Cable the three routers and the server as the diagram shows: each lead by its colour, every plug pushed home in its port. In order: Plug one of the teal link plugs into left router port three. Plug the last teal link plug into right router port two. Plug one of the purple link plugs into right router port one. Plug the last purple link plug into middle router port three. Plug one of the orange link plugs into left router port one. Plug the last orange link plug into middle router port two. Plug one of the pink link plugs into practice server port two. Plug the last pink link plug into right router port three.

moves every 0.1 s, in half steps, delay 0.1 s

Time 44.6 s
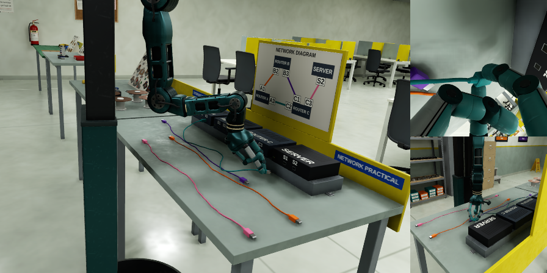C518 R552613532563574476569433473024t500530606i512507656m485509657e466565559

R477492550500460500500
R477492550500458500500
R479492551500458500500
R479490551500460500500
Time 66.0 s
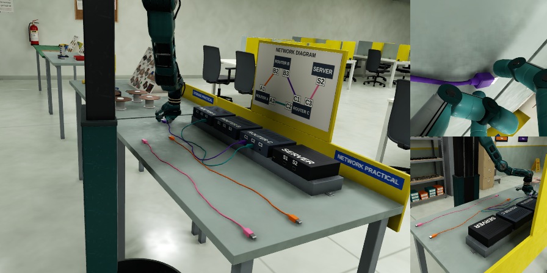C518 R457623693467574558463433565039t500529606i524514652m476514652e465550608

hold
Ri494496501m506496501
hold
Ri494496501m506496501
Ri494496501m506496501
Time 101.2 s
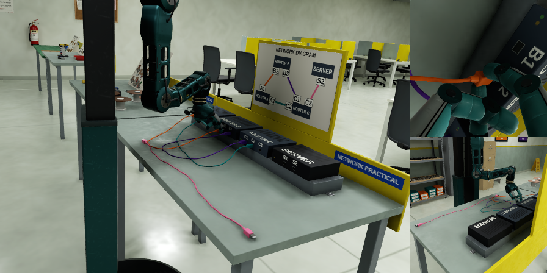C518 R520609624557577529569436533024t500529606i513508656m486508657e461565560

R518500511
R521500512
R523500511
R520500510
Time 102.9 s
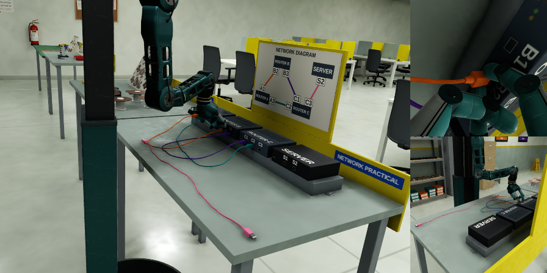C518 R524609626557577529569436533023t500529606i513507656m486508657e464565564

hold
hold
Ri507504500m495503500
Rm494504499
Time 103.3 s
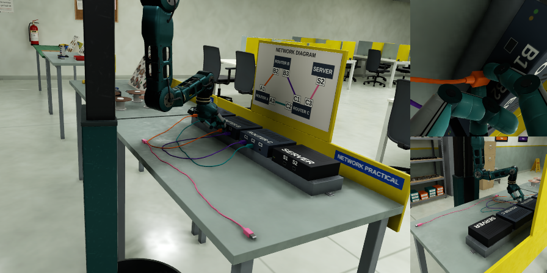C518 R524609625557577529569436533024t500529606i513508656m486508657e463565563

Rm494504499
Ri507504500
Ri508505500m499501501
Ri508505501m501499502
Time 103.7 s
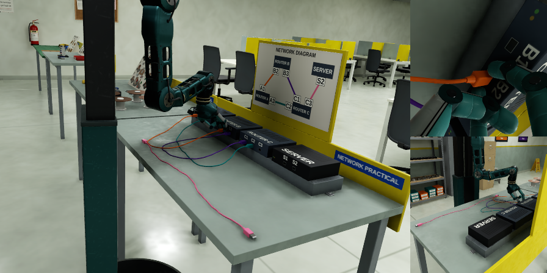C518 R524609625557577529569436533032t500529606i519511655m480511656e463565563

Ri506504502m503498501
Ri501501502m504498501
Ri495497501m502499500
Ri494496500m500500499
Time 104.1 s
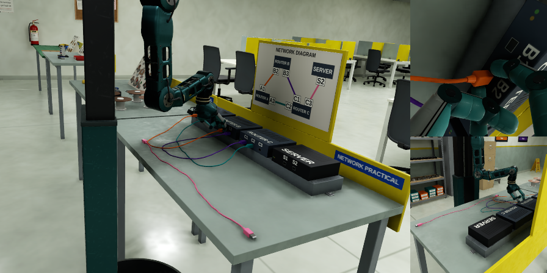C518 R523609625557577529569436533032t500529606i521512656m483510658e463565563

Ri494496500
hold
R497502499i502501500m497502499
R487504494i504503499m495503499
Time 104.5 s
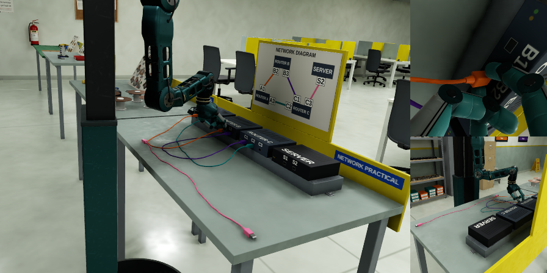C518 R524609625557577529569436533027t500529606i515509656m483510656e463565563

R477506487498496501500i506503499m497502499
R472504486i505503499m498501499
R475502487500496500500i503502498m499501498
R485502492i502501498
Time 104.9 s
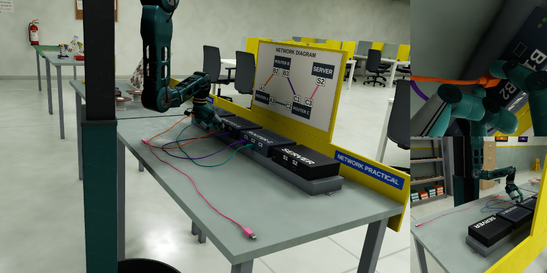C518 R519610623557577529569436535034t500529606i520512655m480512655e461565561

hold
Rm499501499
hold
Ri493496500m507496500
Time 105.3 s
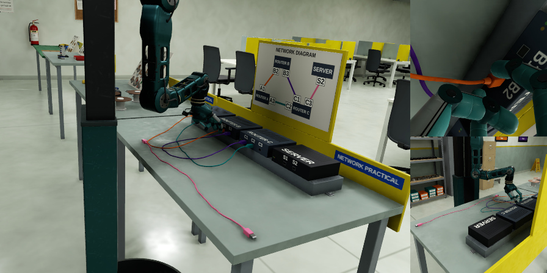C518 R518610623557577530568436535036t500529606i521512653m479512653e459565559

Ri494496501m506496501
Ri494496501m506496501
Ri493496499m507496499
Ri493496499m507496499
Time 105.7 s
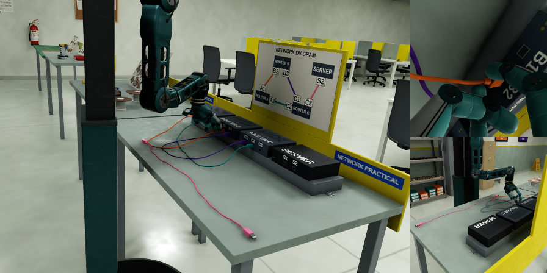C518 R518610623557577530568436535026t500529606i515509654m485509654e460565559

hold
hold
hold
Ri498499499m503498499
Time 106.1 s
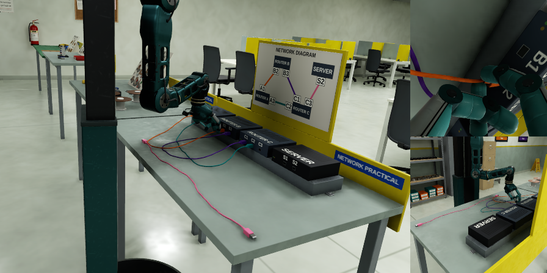C518 R518610623557577530568436535019t500529606i510506653m489506653e460565559

Rt500500498i497498498m505497498
Rt500499497i496498497m506496497
Ri495497497m507496496
Rt500500499i495497497m508496495
hold
R503500501t500500501i494497498m508495495
R505500503t500500502
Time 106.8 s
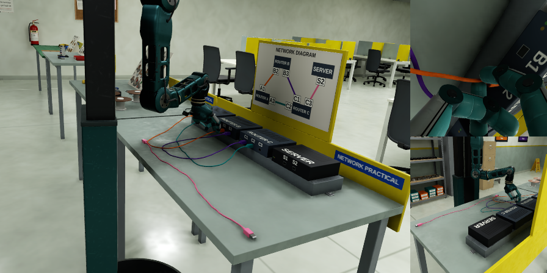C518 R518610623557577530568436535017t500529604i509505652m491505653e460565559

R508500504
R513500506
R515500508t500500498i500500499m500500501
R518500509t500500497
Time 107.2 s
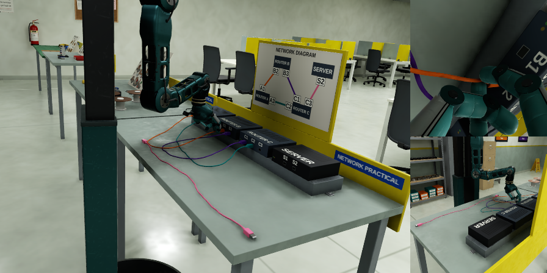C518 R519610623556577530569437536016t500529606i509505653m491505652e460565560

hold
R513498508501500497500i499499500
Ri498499501
Rt500500501i496498501m500500499
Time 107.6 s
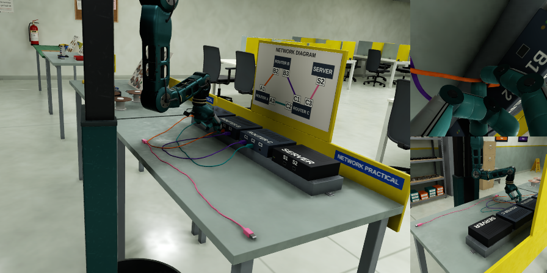C518 R520610623556577529568437536017t500529603i510506652m491505653e461565561

R511500509
R503500503
R493500498
R492500496
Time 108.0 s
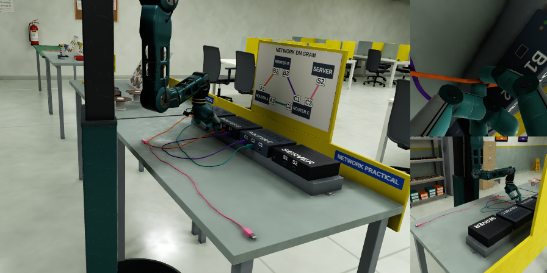C518 R519610623557577530568436535017t500529604i509505654m489506653e460565560

Rt500500499i502501498m504498499
Ri505503500m506496499
Ri506504499m508495498
Ri506504500m494503500
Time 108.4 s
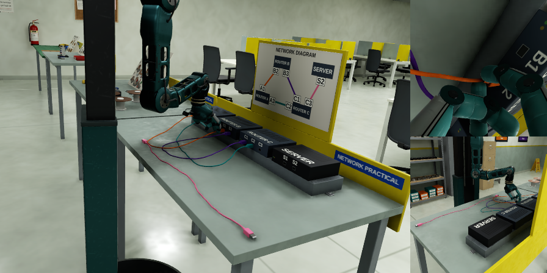C518 R519610623557577530568436535019t500529603i512507653m490506654e460565559

Rt500500501i506504500m494504500
Ri508504500m494504500
R500500500t500500502i507504500m494504499
Rm494504499
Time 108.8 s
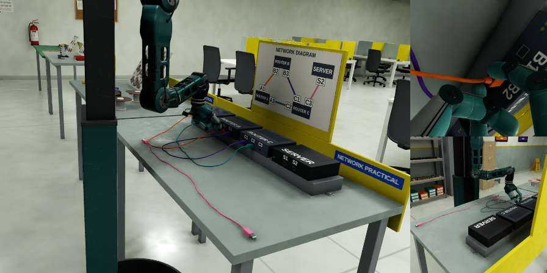C518 R518610623557577530568436535029t500529604i519511653m485509653e459565559

Rt500500502i503502500m493504500
Rt500501502m494504500
hold
hold
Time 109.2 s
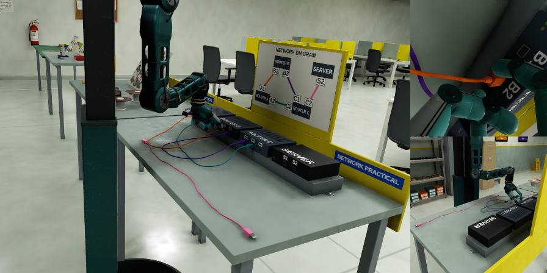C518 R518610623557577530568436535038t500529606i523513653m478513652e459565559

hold
hold
R492486484500508500500
R487472462501516497500
R496472432501526497500
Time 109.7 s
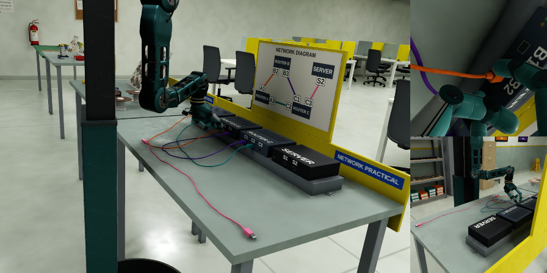C518 R518608621558577528569436533040t500530607i524514653m476514652e459565558

R515478411500532500500
R529488398499534503500
R539496394498534501500
R541502394498534501500
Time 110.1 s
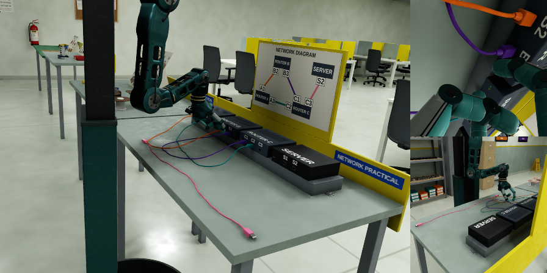C518 R521604602562577515575436517040t500530607i524514653m476514652e453564552

R538504393498532501500
R533506390499532503500
R529506389499532503500
R524508389498532501500
